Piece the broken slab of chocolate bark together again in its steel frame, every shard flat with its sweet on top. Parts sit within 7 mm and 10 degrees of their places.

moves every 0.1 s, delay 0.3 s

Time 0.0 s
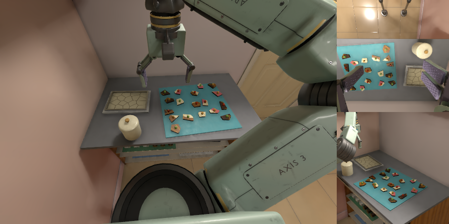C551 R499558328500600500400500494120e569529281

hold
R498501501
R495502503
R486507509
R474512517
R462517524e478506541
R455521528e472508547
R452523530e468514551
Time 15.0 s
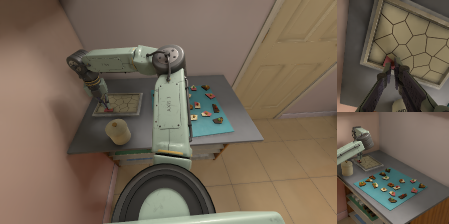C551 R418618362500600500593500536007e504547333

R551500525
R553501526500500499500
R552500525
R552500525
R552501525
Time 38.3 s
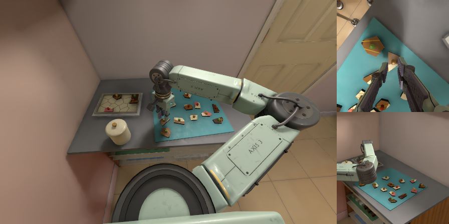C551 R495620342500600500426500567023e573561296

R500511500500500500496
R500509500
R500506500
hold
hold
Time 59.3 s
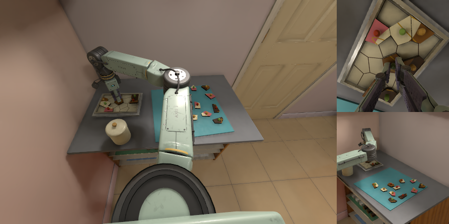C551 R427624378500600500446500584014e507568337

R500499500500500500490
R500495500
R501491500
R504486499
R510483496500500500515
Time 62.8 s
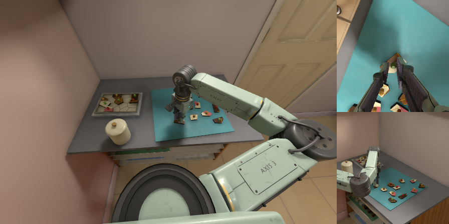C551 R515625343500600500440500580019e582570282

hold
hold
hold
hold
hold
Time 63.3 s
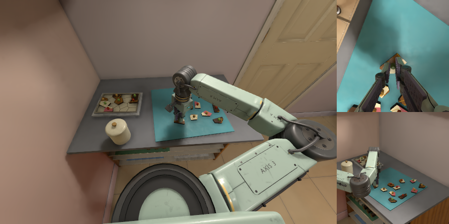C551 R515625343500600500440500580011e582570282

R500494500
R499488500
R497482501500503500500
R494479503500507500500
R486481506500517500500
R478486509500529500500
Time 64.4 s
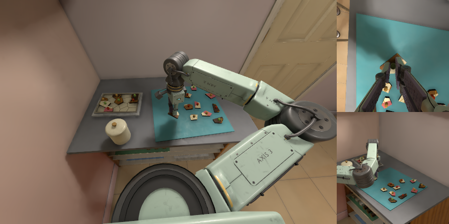C551 R504614348500600500486500599011e574559295

R465499514500545500500
R465500514501546500500
R466500514501544500500
R465500514501545501500e471491522
R465500514501545501500e471493521
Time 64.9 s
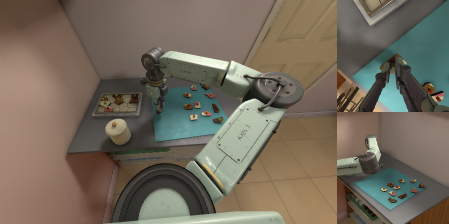C551 R484614355501600499564500576011e559550310

R465500514500546500500
R464500514500546500500
R466501514501544500500e471507519
R466502514501544501500e471510518
R470504512500539501500e473502513
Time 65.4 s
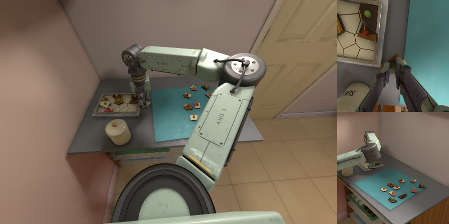C551 R463615364501600499600499493011e542546321

R474504510501533500500e475498510
R483504507501522500500
R492503504500511500500
R497501502500504500500
R499500500501501501500
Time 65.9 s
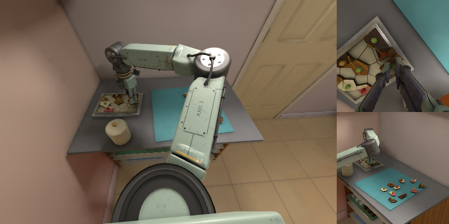C551 R448617370500600500574499433011e528548329

hold
R501500500
hold
R500504500
R500507499
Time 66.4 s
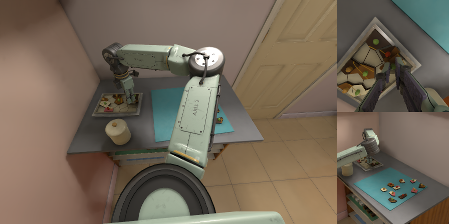C551 R447617371500600500571500430011e527548329

R500510499
R501510500
R500509500
R501510501
R501511501
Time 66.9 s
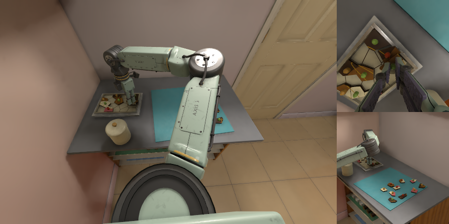C551 R447620371500600500572500430011e528550329

R501512501499500500500
hold
hold
R501507501
R502502501
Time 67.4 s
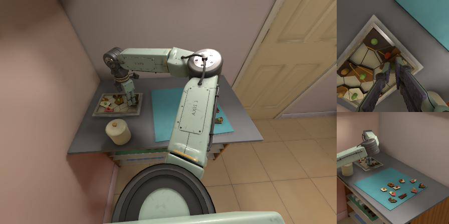C550 R447621371501600501572500430011e526550330

R502497500
R501493500
R499490497
R497491494
R496496492
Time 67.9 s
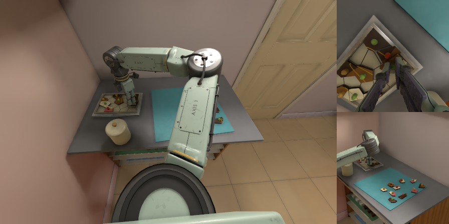C551 R448620371501600500572500430011e527549329

R495499490
R495500490
R496499492
R498499496
hold
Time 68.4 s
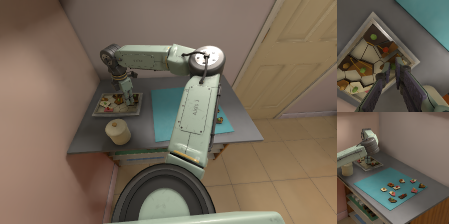C551 R446617367500600500572500430011e527547329

hold
R500504500
R500509500
R500511500
R500510499
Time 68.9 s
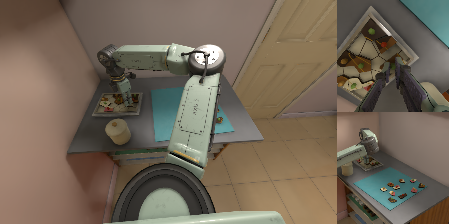C551 R445617365500600500572500430011e527547329

R500509499
R500508500
R500506501
R500504500
hold
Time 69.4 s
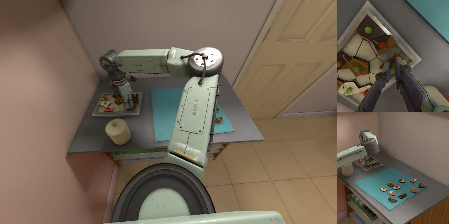C551 R445622365500600500572500430011e527549329

hold
hold
R500500500500500500508
hold
hold
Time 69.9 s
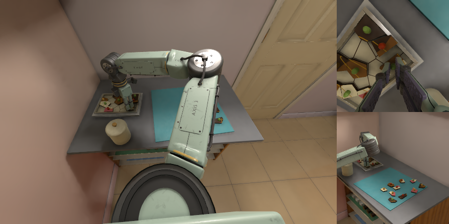C551 R445624365500600500572500430011e527550330

hold
R500500500500500500504
hold
hold
hold
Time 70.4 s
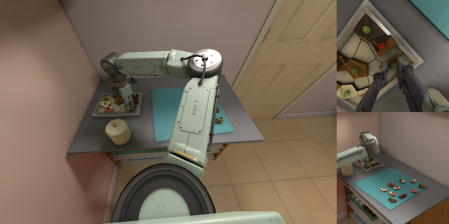C551 R445624365500600500572500430020e527550329

R500496500
R500491501
R501487505499500497500
R501485512498500494500
R502487523496500488500
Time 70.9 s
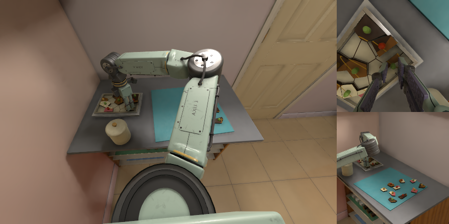C551 R445623365500600500572500430023e527549329

R504491530494500484500
R503496525495500487500
R502500515497500492500
R501501507500500496500
hold
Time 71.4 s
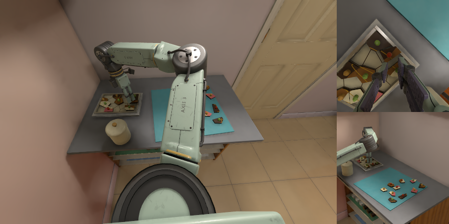C551 R446616376520598492570480431023e510548333

hold
hold
R501502500499500500500
R501505500498500500500
R502509500
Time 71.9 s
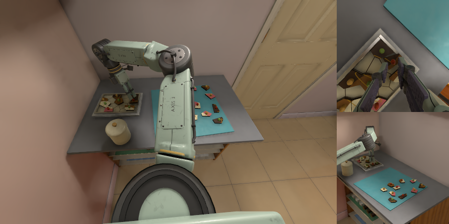C551 R446616378523597491569477431023e507548334

R502510500499501500500
R502510499
R502509499
R502507500
R501504500
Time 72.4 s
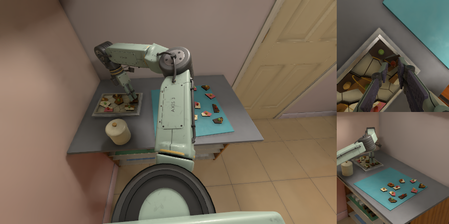C551 R447620378523597489568476431023e507551334

hold
hold
R500500500500500500486
hold
hold
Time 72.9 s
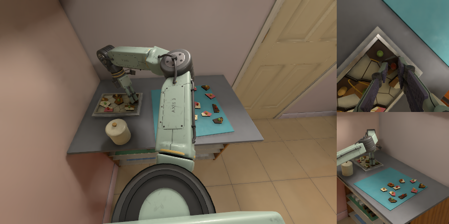C551 R448623378523597489568476431023e508552334

hold
hold
hold
R501495500
R501490500500500501500
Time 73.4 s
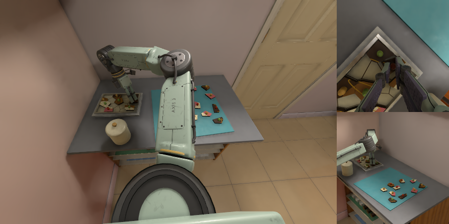C551 R448623378523597489568476431011e508552334

R500485501501499503500
R499485501503499506500
R499490501505500511500
R500496502506500515500
R500500503506499513500
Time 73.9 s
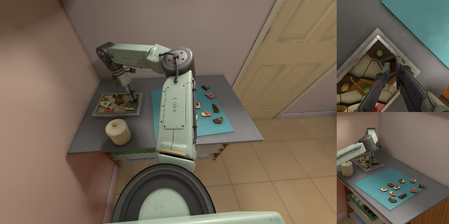C551 R448618378520598491570479431011e511549333

R499503502504499508500
R499503500501500504500
hold
hold
hold
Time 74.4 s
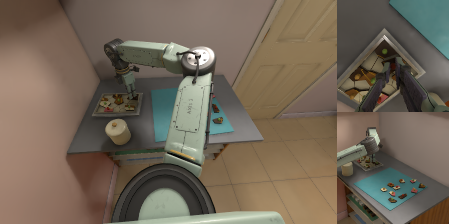C551 R448617379500600500572500431011e524549330

R500504500
R501508500
R501510500
R500510500
R500509500
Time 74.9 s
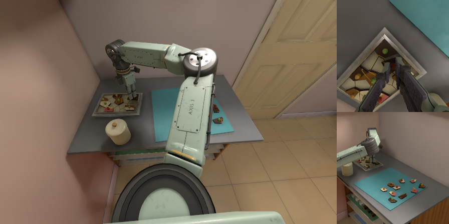C551 R448619379500600499572500431011e524550331

R500507500
R500505500
R500503500
R500502500
hold
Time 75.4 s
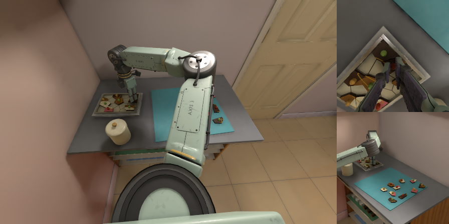C551 R448623379500600499572500431011e524552331

hold
R500500500500500500508
hold
hold
hold
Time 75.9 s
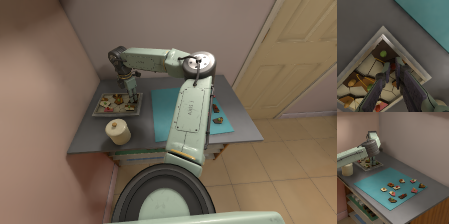C551 R448624379500600499572500431011e524552331

R500500500500500500504
hold
R500498500500500500487
R500494500
R500489497
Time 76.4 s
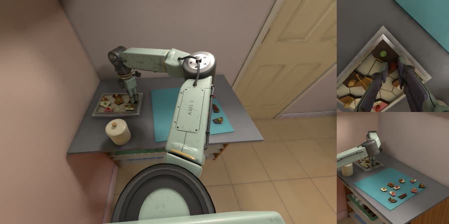C551 R448624379500600499572500431023e524552331

R499485492500499500500
R496487483500497500511
R494491471500496500500
R493497470500496500500
R496500479500497500500
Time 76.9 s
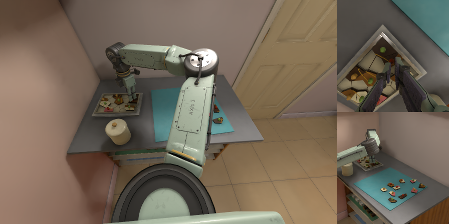C551 R447618373500600500574500433011e525548330

R498503489500498500500
hold
hold
hold
R500505500
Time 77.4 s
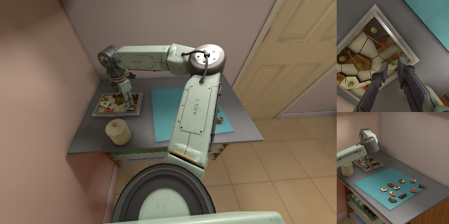C551 R445618365500600501577500436023e527546328

R500509499
R500512499
R500511500500500500496
R500508500
R500505500
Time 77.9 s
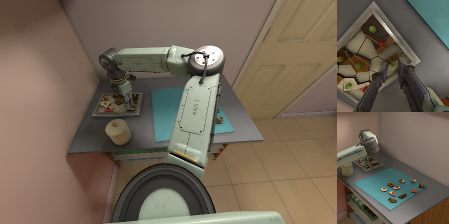C551 R445621365500600500577500436023e527548329

hold
hold
R500500500500500500490
hold
hold
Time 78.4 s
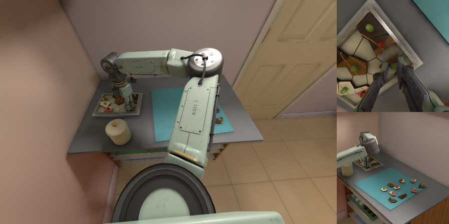C551 R445624365500600500577500436018e527549329

hold
hold
hold
R500495500
R500490501
